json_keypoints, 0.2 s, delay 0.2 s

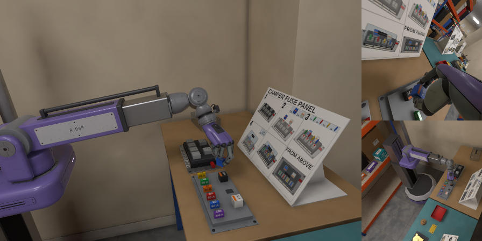R 703 -159 99, -9 1 -100, 46 -89 -5, 24, tips 15 27 121, 24 66 123, 6 66 122, -8 29 65, -17 31 57. Base. Camera 440 -820 530, 18 92 -36, 97 -23 -9
{"arm": {"points": [714.4, -159.5, 218.4, 693.4, -139.5, 99.9, 713.5, -178.2, 97.9], "thumb": [15.4, 27.4, 121.4], "index": [23.6, 65.7, 122.7], "middle": [6.5, 66.5, 122.5], "ring": [-7.5, 28.7, 64.5], "little": [-16.7, 31.0, 56.9]}, "base": [0.0, 0.0, 0.000]}

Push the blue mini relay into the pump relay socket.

{"arm": {"points": [712.3, -129.2, 223.1, 695.3, -118.3, 103.9, 716.0, -138.5, 102.6], "thumb": [16.3, 38.8, 117.6], "index": [22.7, 58.5, 121.2], "middle": [6.2, 60.8, 120.7], "ring": [-7.7, 29.0, 63.0], "little": [-16.2, 31.1, 57.7]}, "base": [-0.2, 0.1, 0.000]}
